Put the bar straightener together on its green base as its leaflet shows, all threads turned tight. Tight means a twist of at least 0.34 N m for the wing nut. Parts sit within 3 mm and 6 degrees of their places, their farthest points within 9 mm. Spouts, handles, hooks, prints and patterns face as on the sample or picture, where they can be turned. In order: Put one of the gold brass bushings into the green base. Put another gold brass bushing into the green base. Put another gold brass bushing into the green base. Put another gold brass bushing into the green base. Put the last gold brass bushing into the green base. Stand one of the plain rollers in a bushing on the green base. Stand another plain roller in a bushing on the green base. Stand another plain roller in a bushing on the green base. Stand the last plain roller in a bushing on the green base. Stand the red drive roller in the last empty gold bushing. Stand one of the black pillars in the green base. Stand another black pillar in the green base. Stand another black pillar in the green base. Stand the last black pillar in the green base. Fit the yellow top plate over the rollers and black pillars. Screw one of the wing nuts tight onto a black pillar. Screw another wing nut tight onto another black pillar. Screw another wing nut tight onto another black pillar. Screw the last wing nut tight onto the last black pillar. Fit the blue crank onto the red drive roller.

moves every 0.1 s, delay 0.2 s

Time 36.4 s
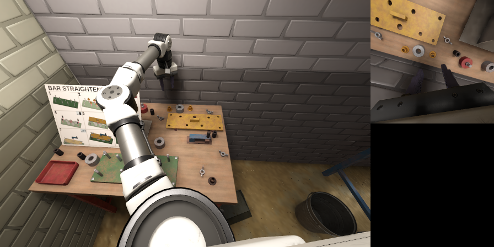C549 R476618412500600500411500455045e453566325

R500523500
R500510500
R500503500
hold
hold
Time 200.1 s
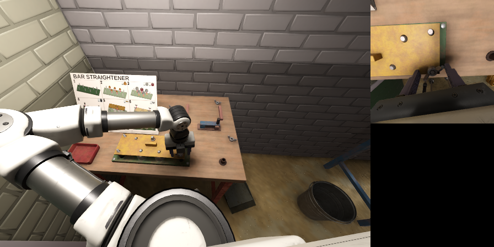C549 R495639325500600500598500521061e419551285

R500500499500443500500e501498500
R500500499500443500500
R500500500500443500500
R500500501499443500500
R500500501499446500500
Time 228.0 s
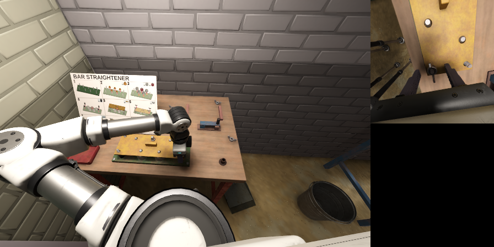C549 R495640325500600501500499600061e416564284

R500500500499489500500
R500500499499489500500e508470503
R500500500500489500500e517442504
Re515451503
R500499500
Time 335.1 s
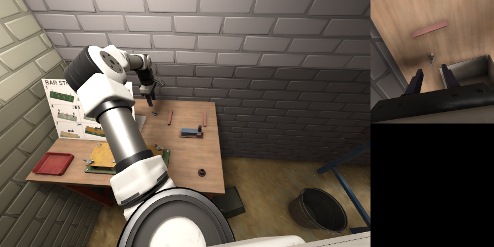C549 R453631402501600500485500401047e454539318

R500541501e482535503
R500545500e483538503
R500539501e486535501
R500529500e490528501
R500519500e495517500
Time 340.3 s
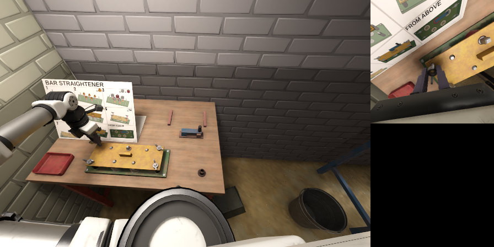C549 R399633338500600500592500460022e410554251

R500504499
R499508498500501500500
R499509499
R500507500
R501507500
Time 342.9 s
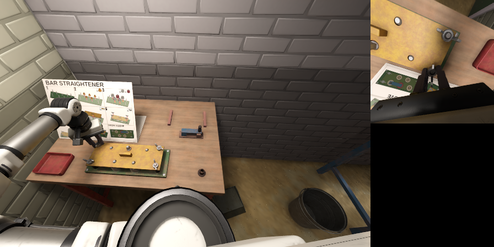C549 R399639337500600499409500458021e408565249

hold
R500499503
hold
hold
hold
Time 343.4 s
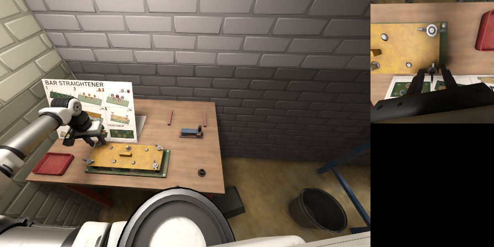C549 R399639337500600499401500486049e408565249

hold
R500500500500478500500
R500500499500456500500
R500500500500444501500
R500500500500443501500
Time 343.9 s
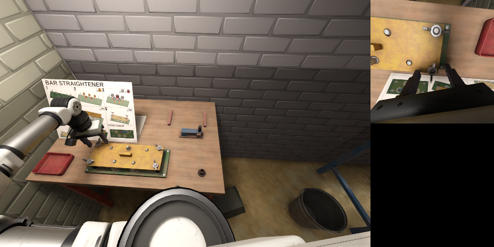C549 R399639337500600499406500467060e408565249

R501500500500443500500
R500500500501443500500
R500500500501443500500
R500500500500443501500
R500501500500443500500
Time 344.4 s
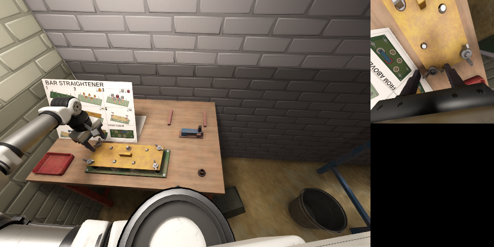C549 R399639337500600499477499403060e408562250

R500500500500443500500
R500500499500443500500
R500500500500444501500
R500500500501444501500
R500500500501443501500
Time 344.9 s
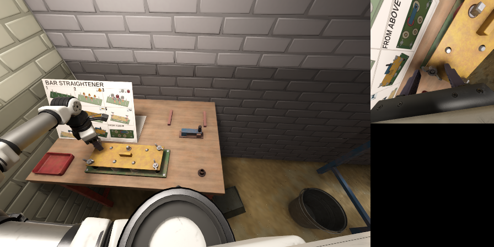C549 R399639337500600499570499428060e409558251

R500500500500443500500
R500500500500443500500
R500500500500443501500
R500500500501443501500
R500500500501443500500
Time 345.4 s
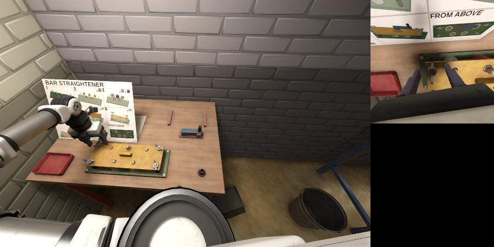C549 R399639337500600499598500520060e410554252

R500500500500443500500
R500500500500443500500e503492504
R500500500500443501500e500501500
R500500500500443501500
R500500500500443501500
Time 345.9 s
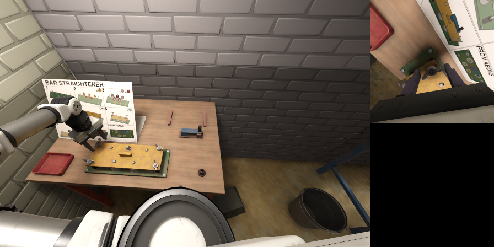C549 R399639337500600499536501593060e412548254

R500500500500444501500e500500499
R500500500501444500500e498505497
R500500500501443500500
R500500500500443500500
R501500500500443500500
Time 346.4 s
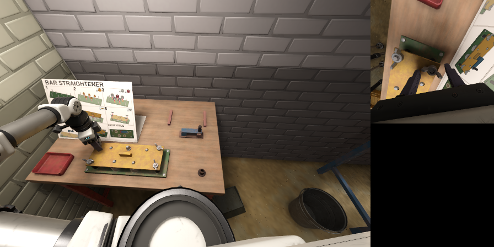C549 R399639337500600500433500574060e412548254

R499500500500447501500
R499500500500465501500
R500500500
hold
R500500500500500500460
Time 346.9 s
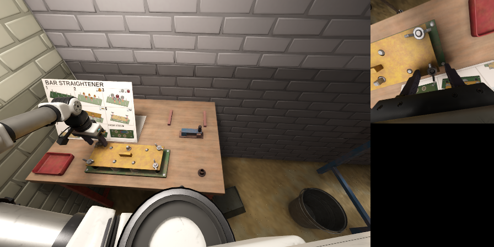C549 R399639338499600499401499513060e414543257

R500499500500500500460
R500500500500500500460
R500500500
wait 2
R500500500500500500460
R500500500500500500460
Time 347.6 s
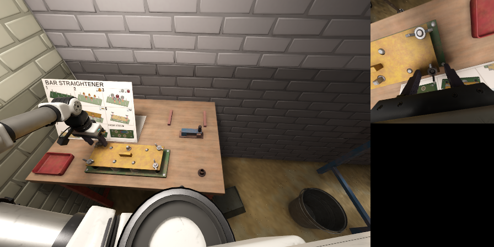C549 R399639337499600499401499513051e414543257

R500500500500500500471
hold
hold
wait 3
R500500500500522499500
R500500500500544499500
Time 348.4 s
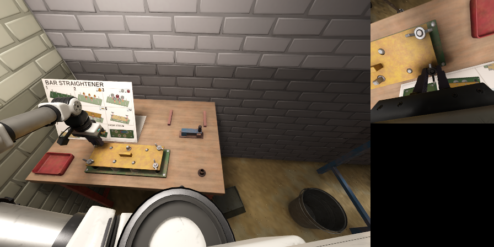C549 R399639337499600499401499513022e414543257

R500500500500556499500e494515493
R500500500499556499500
R500500500499556499500
R500500500499556499500
R500500500499557499500
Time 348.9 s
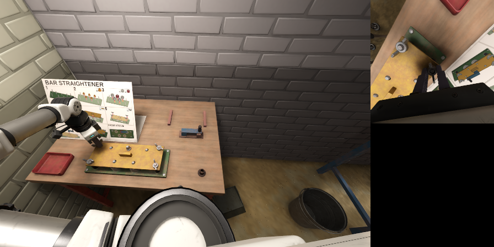C549 R399639337499600500431500573022e412548254

R500500501499557499500
R500500501499557499500
R500500501499556499500
R500500501499556500500
R500500501499556500500
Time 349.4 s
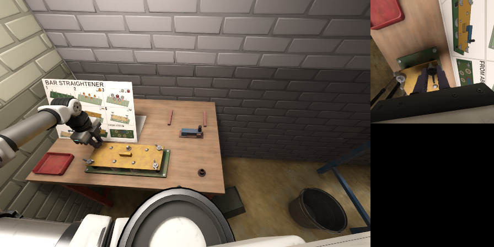C549 R399639337500600500524500597022e410553252

R500500501499557500500
R500500502499557500500
R500500502499557500500
R500500502500556500500
R500500502500556500500
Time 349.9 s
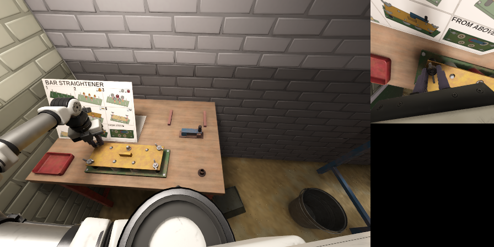C549 R399639337500600499597500524022e409559251

R501500502500556499500
R501500502500557499500
R501500502500557499500
R501500502499557499500
R501500502499556499500
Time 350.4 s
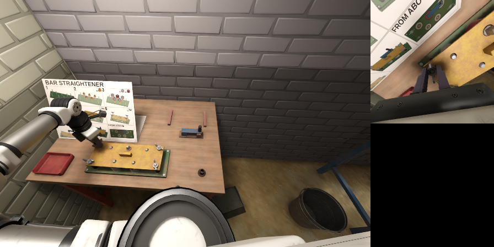C549 R399639337499600499580500440022e409561250

R501500502499556499500
R501500501499557499500
R501500501499557499500
R501500501499557499500
R501500501499556499500
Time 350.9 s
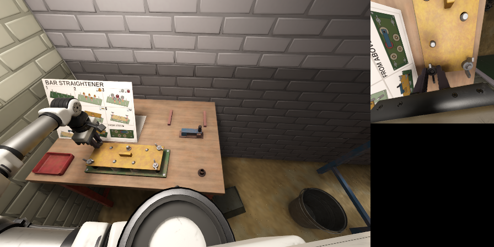C549 R399639337499600500493500400022e408564249

R501500501499556500500
R501500501499557500500
R501500501499553500539
R501500501499534500500
R501500501499514500500
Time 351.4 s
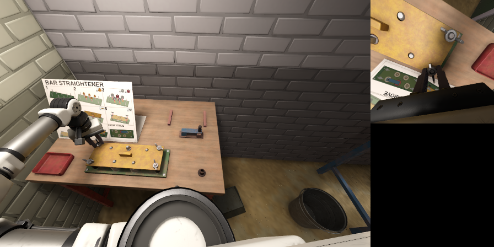C549 R399639337500600500412500452022e408567248

hold
hold
hold
hold
hold
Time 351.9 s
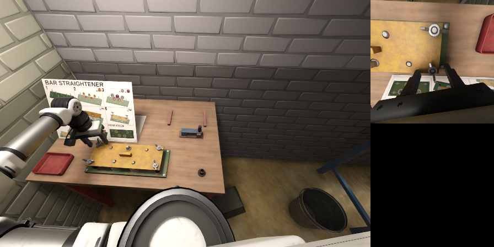C549 R399639338500600499402500480061e408568249

R500500500500478500500
R500500500500456501500
R500499500500445501500e500500500
R500500500500444500500
R500500500501443500500
R500500500501443501500
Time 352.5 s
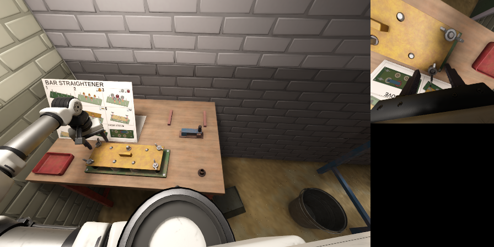C549 R399639338499600499422499437061e408567249

R500500500500444501500
R500500499500444500500
R500500500501444500500
R500500500501443500500
R500500500500443500500
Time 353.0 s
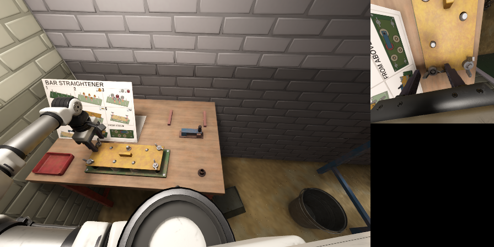C549 R399639337499600499510499401061e408565250

R500500500500444500500
R500500500500444501500
R500500500500444501500
R500500500501443501500
R500500500501443500500
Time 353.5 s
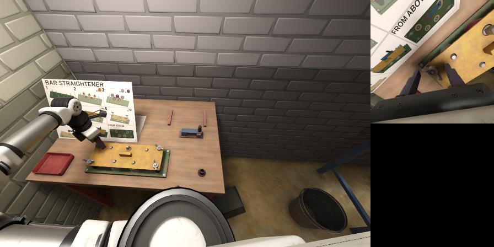C549 R399639337500600499589500455061e408562250

R500500499501444500500
R500500500500444500500
R500500500500444501500
R500500500500443501500
R500500500500443500500
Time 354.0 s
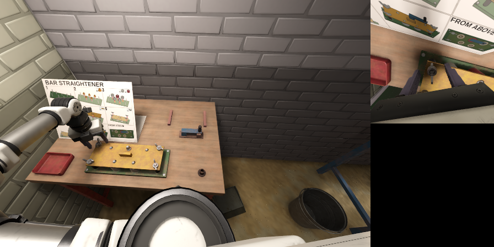C549 R399639337500600499587501550061e409558251

R500500500501444500500
R500500500500444501500
R500500500500444501500
R500499500500444500500
R500500500501443500500
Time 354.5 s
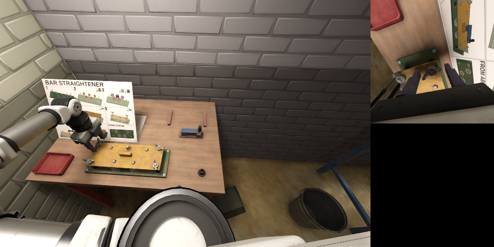C549 R399639337499600499496501600061e411552253

R500500500500443501500
R500500500500444501500
R500500500500444500500
R500500500501447500500
R500500500500465500500
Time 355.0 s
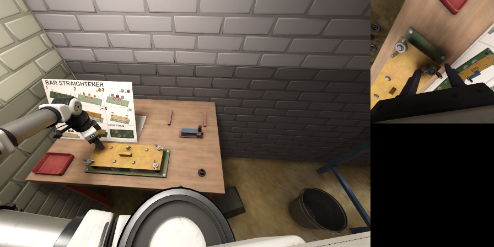C549 R399639337499600499419500559061e412547255

hold
R500500500500498500500
R500500499500500500460
R500500499500500500460
R500500500500500500460
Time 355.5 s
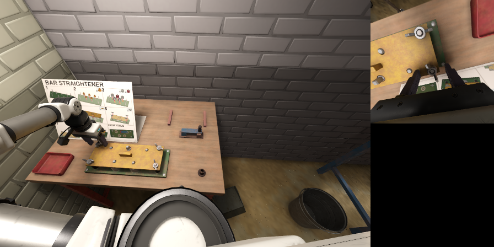C549 R399639338500600499401500512061e414544256

hold
R500500500500500500460
R500500500500500500466
hold
hold
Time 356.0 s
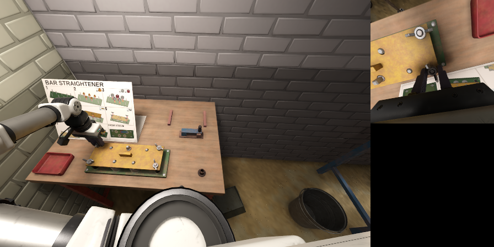C549 R399639337500600499401500512022e414544256

hold
hold
R500500500500522500500
R500500500500545500500e495513494
R500500500500556499500
R500500500500556499500
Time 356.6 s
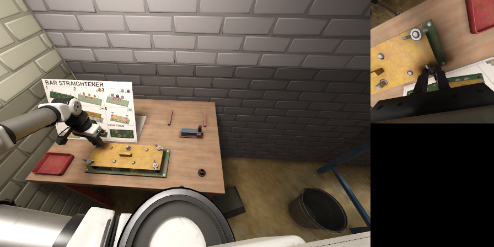C549 R399639337500600499405500531022e413545256

R500500500499556500500
R500500500499557499500
R500500500499557499500
R500500501499556499500
R500500501499556500500
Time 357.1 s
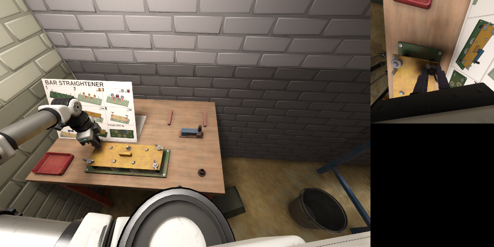C549 R399639337500600500484500599022e411552252

R500500501499557500500
R500500501499557500500
R500500501499556500500
R500500501499556500500
R500500502499557500500
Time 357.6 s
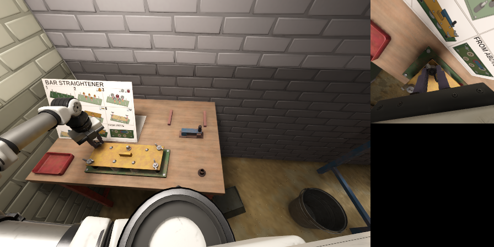C549 R399639337500600499574501568022e409557251

R500500502500557500500
R500500502500557499500
R500500502500557499500
R501500502500556499500
R501500502500556499500
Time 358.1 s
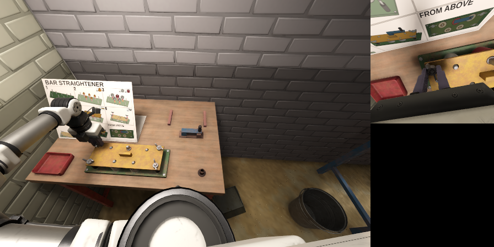C549 R399639337499600499599500484022e409560250

R501500502500557499500
R501500502499557499500
R501500502499557499500
R501500502499557499500
R501500501499557499500
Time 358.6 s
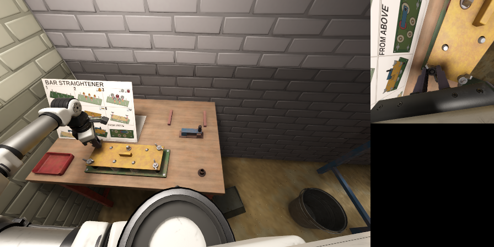C549 R399639337499600500541500409022e408563249

R501500501499556499500
R501500501499556499500
R501500501499556500500
R501500501499557500500
R501500501499557500500
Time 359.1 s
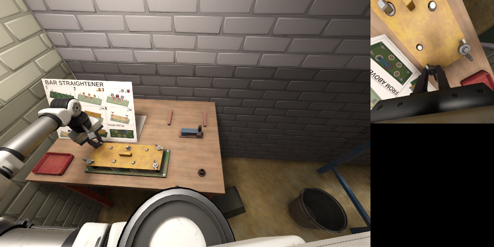C549 R399639337500600500446500416022e408566249

R501500501499553500539
R501500501499534500500
R501500500499514500500
hold
R500500500
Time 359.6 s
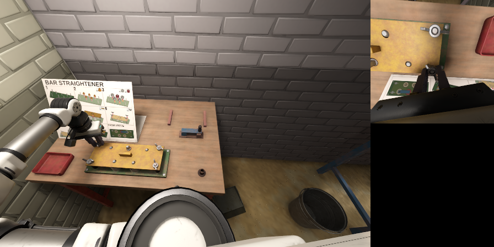C549 R399639337500600500402500480030e408568249

hold
hold
hold
R500500500500478500500
R500500500500456501500
R500500500500445501500
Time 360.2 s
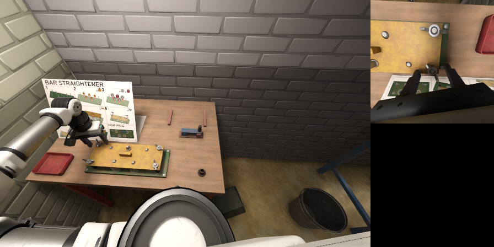C549 R399639337500600499402500481061e408568249

R500500500501444501500
R500500500501444500500e500500499
R500500499501444500500
R500500500500444500500
R500500500500444500500
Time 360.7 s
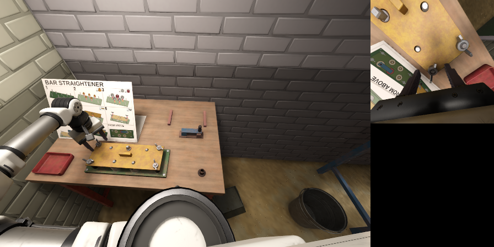C549 R399639337499600499453499412061e408566249

R500500500500444500500
R500500499500444501500
R500500500501444501500
R501500500501444500500
R500500500501443500500
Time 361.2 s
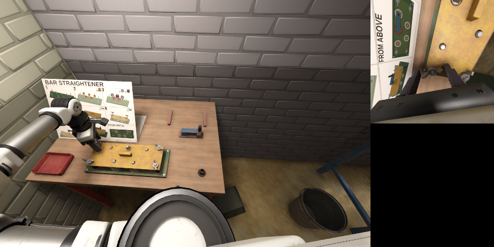C549 R399639337500600499547499412061e408564250

R500500500500443500500
R500500500500444501500
R500500500500444501500
R500500500500444500500
R500500500501444500500
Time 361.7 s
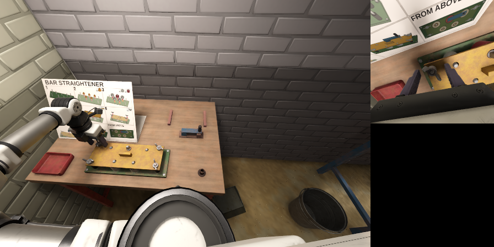C549 R399639337500600499600500492061e409560250

R500500500501444501500
R500500499500447501500e501495501
R500500499500466500500
R500500500500486500500
hold
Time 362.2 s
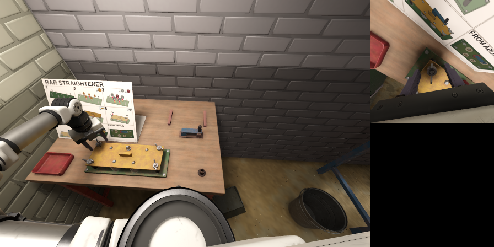C549 R399639337499600499563501578061e409556251

R500500500500500500460
R500500500500500500460
R500500500500500500460
R500500500500500500460
R500500500500500500460
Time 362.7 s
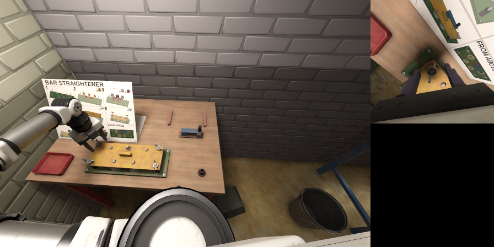C549 R399639337500600499553501585055e409557251

hold
hold
hold
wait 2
R500500500500523500500
R500500500500545499500
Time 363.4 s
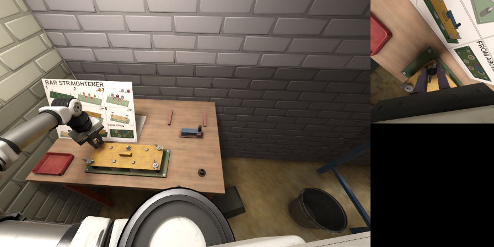C549 R399639337499600499553501585022e409557251

R500500501500556499500
R500500501500557499500
R500500501500557499500
R500500501499557499500
R501500501499557499500
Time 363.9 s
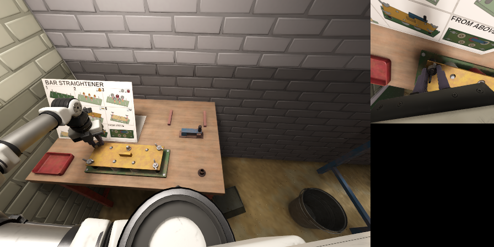C549 R399639337499600499595501531022e409559250

R501500501500558499500
R501500501500558499500
R501500501499557499500
R501500501499557499500
R501500501499557499500
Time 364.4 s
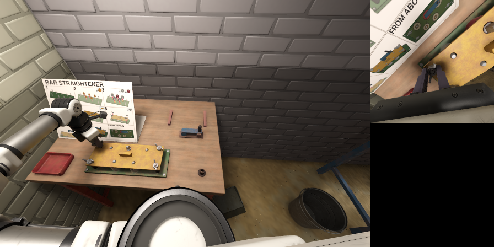C549 R399639337499600499577501436022e408563249

R501500501499557499500
R501500500499557499500
R501500500498557499500
R501500500498558499500
R501500500498558499500
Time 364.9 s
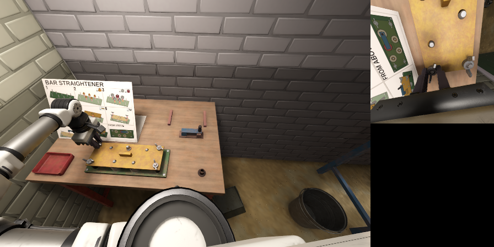C549 R399639337499600501488500401022e408566248

R501500500498557500500
R501500500499557500500
R501500500499553500500
R501500500499535500500
hold
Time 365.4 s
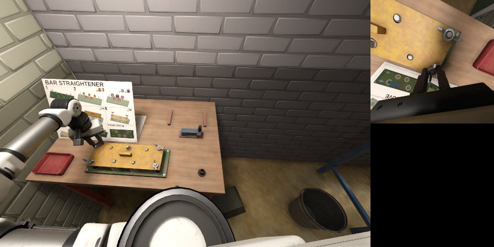C549 R399639337500600500410500457022e408568248

hold
hold
R501500500499500500539
hold
hold
hold
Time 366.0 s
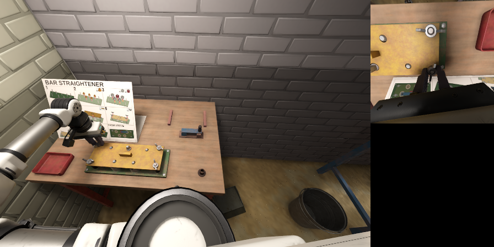C549 R399640337500600500401500487022e408568249

hold
hold
hold
hold
R500500500500488501500
R500500500500467501500
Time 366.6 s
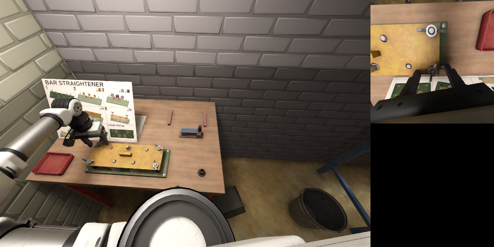C549 R399640337500600499401500487061e408568249

R500499500501450500500
R500499500501444500500
R499500499500443500500
R500500500500443500500
R500500500500443501500e500500500
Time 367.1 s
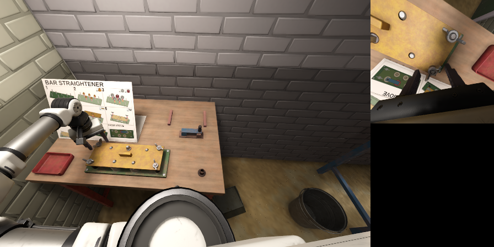C549 R399639337500600499425499434061e408567249

R501500500500443501500
R500501500501443500500
R500500500501443500500
R500500500500443500500
R500500500500443501500
